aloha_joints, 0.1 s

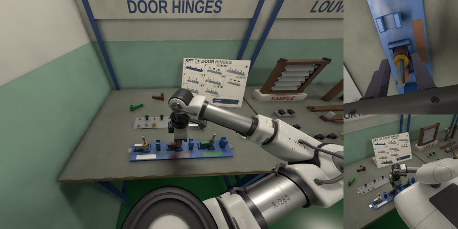R joints 79 98 -74 139 -74 95 -28, 543 -48 74, 1 -1 -100, -100 1 -1, 35. Torso joints 573. Base. Camera 252 -4 519, 72 -3 -69, -4 -100 0
[1.387, 1.704, -1.299, 2.425, -1.291, 1.650, -0.496, 0.31, 0.573, 0.000, 0.000, 0.000]

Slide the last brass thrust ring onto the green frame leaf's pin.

[1.370, 1.744, -1.215, 2.383, -1.205, 1.686, -0.499, 0.31, 0.573, 0.000, 0.000, 0.000]
